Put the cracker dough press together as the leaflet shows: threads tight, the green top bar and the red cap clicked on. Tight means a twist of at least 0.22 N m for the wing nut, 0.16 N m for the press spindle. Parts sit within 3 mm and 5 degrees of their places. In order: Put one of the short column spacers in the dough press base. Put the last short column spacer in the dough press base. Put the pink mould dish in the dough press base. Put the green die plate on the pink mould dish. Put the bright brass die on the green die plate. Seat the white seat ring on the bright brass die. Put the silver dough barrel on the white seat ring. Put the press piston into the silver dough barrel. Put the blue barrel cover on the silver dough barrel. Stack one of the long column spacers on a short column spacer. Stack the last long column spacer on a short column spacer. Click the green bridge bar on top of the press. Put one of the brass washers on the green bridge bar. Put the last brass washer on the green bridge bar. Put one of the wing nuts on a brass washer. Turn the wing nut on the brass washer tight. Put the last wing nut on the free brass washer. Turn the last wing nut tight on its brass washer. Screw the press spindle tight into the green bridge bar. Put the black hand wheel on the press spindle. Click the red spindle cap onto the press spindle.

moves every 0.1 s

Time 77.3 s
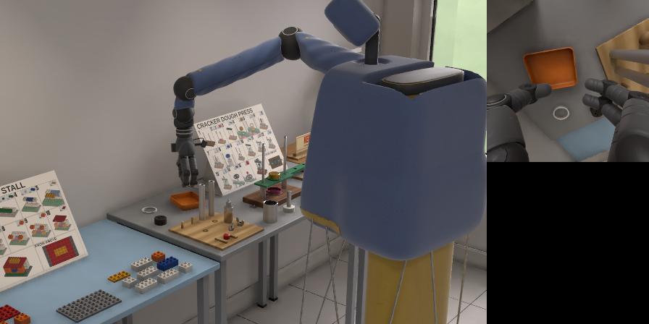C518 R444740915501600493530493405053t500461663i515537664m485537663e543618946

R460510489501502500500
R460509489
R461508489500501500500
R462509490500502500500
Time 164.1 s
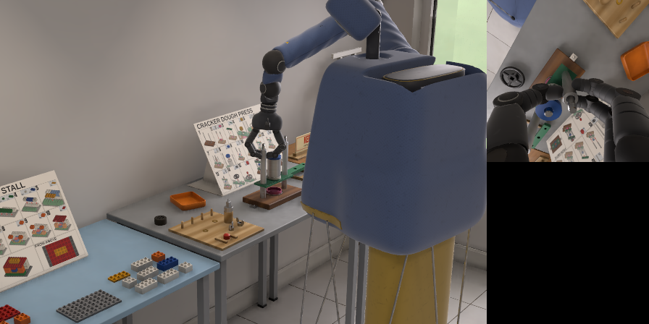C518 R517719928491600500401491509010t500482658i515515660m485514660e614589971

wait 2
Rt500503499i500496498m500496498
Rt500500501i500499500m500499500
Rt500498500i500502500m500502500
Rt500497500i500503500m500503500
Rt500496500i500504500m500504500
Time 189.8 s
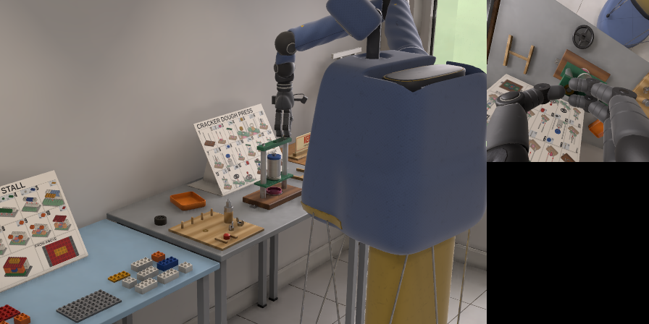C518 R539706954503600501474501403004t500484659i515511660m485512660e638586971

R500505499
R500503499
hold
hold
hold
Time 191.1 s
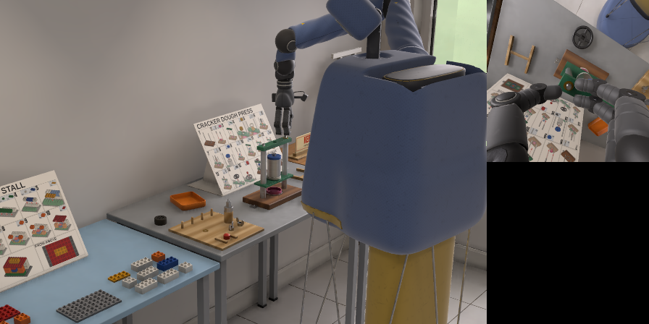C518 R538702954502600501474501403019t500479659i515520660m485520660e638584970

R484483484
R472489474
R464495466500499500500e460495497
R459498460e454495495
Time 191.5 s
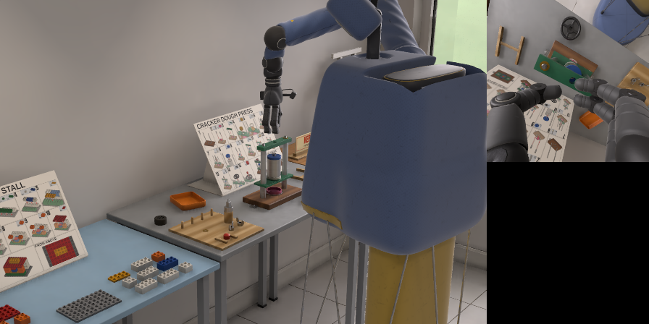C518 R525699942503600501475502403019t500478659i515520660m485521660e625580968

R459500458500499501500e452497494
R460504457500499501500e451501493
R462509457500499501500e451505493
R465514457499499501500e452509492
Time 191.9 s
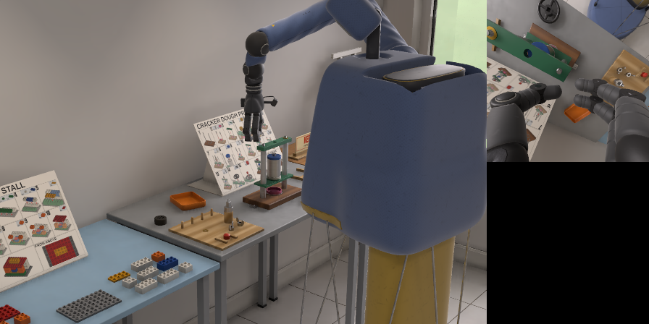C518 R508702923502600501476502403019t500478659i515520660m485521660e602579964

R467519458499499501500e454512492
R469524458e453517491
R471527458e453522491
R473530458e454523489
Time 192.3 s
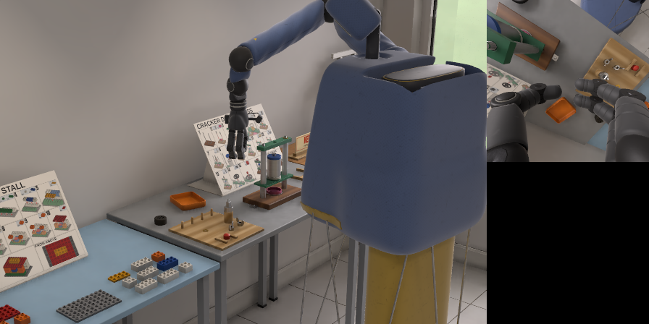C518 R494713904502600501477501403019t500478659i515520660m485521660e579585959

R474532458e454525487
R475532458500501501500e455527486
R474532457500501502500e456526483
R474532457e457527481
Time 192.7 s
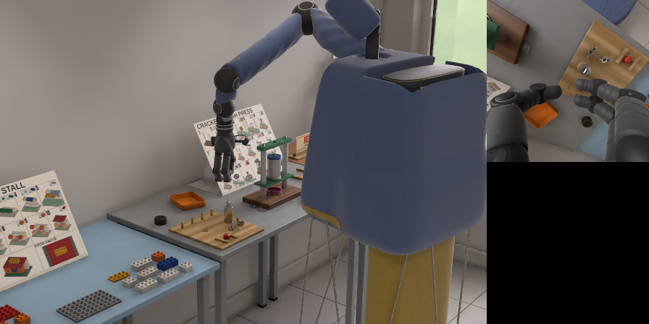C518 R482728886501600501476501403019t500478659i515520660m485521660e558595951

R475532458e458528479
R476532459500501501500e460530478
R477533458e462531477
R479531460500501502500e465528475
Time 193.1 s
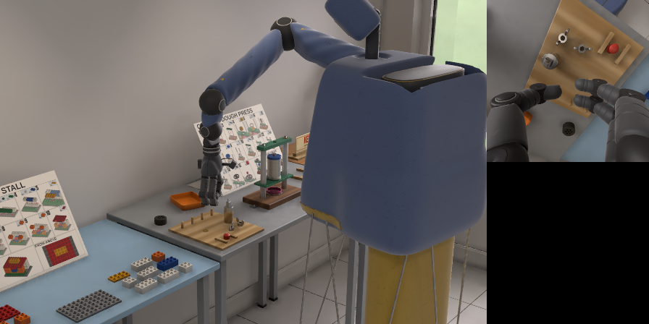C518 R473741870501600500475501403019t500478659i515520660m485521660e538607940

R482528464
R487521473
R491514482
R496507491
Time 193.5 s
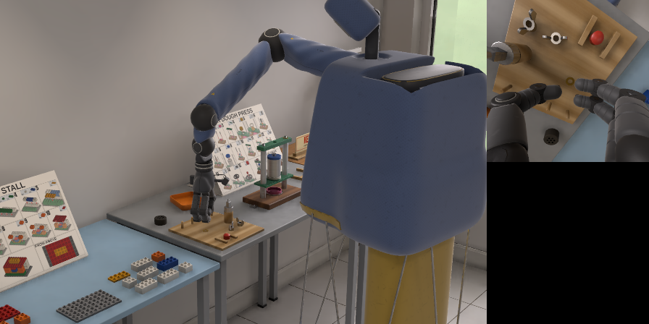C518 R466752857500600500474500403019t500478659i515520660m485521660e528616931

hold
hold
hold
hold
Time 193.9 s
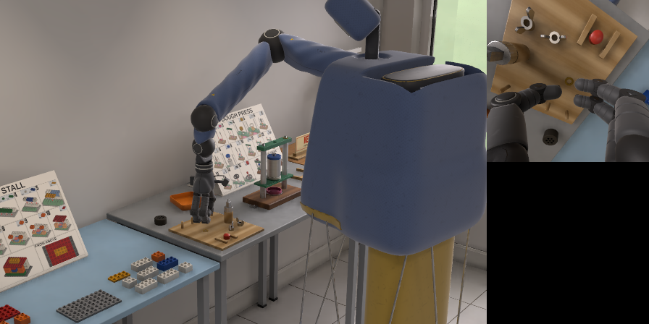C518 R466752857500600500474500403019t500478659i515520660m485521660e528617931

R500505499
R500511499
R500516499500501500500
R500517498
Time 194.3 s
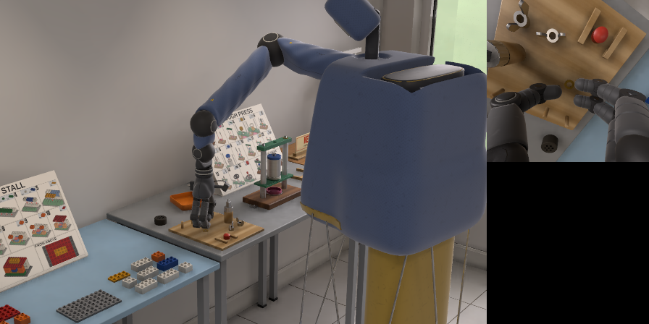C518 R466758857500600500473500404019t500478659i515520660m485521660e527620931

R500515498e496510497
R500511499
R500505499
hold
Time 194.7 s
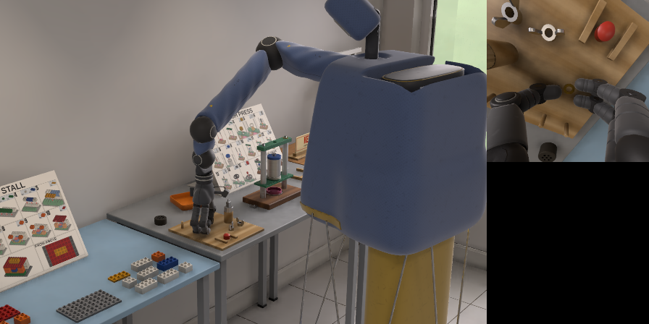C518 R466762857500600500473500404019t500478659i515520660m485521660e526623930

Rt500505500i500496500m500496500
Rt500506500i500495500m500495500
Ri500495500
Rt500504500i500495500m500495500
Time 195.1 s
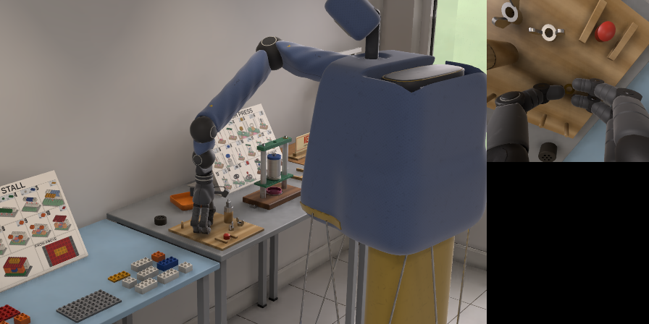C518 R466762857500600500473500404009t500484659i515516660m485516660e526623930

Rt500503500i500495500m500495500
Rt500503500i500495500m500495500
Rt500499500i500495500m500499500
Ri500495500
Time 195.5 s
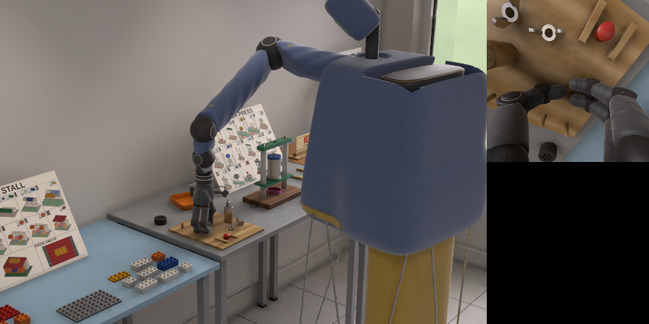C518 R466761857500600500473500404005t500485659i515510660m485514661e526623930

Rt500501499i500500499m500498499
Rt500504498i500500499m500497499
hold
hold
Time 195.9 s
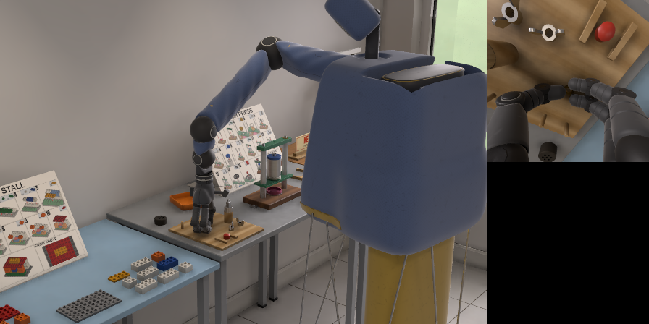C518 R466762857500600500473500404004t500485659i515510660m485514660e526623931

R500490499
R501479501
R506467510m500496498
R512460521
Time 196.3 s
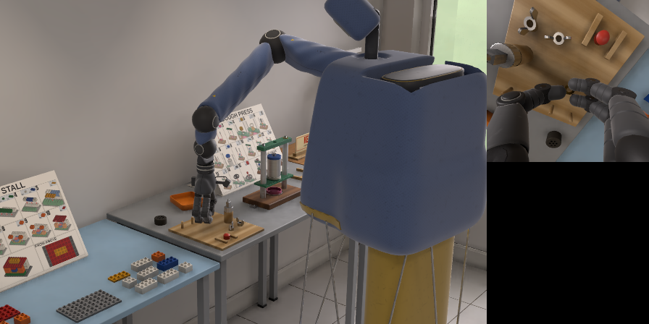C518 R468751860499600500473500404004t500486659i515510660m485514661e529618933

R518459531e531468524
R522462537m500495497e537468527
R524463539e541471528
R525464539e543473527
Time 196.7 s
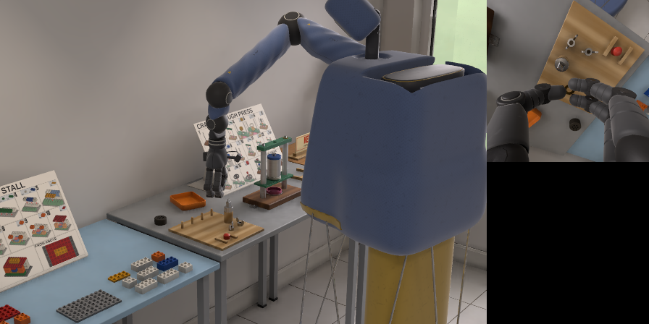C518 R478734877499600500473500404004t500485659i515510660m485514661e545603945

R525465540
R526466540
R527466540
R527466540e548477519
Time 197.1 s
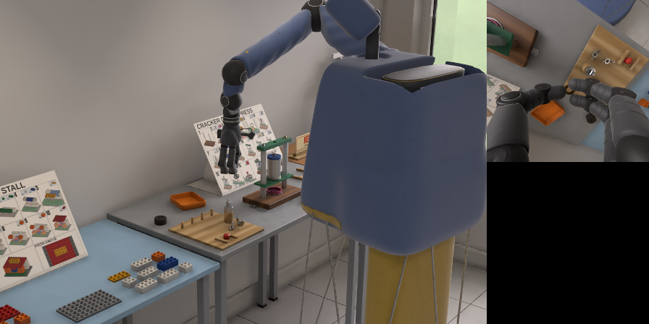C518 R488721893499600500473500404004t500485659i515510660m485514661e566593956

R526467540e549477516
R526467540e549480514
R527468541500500499500e550483513
R528471542e550486512
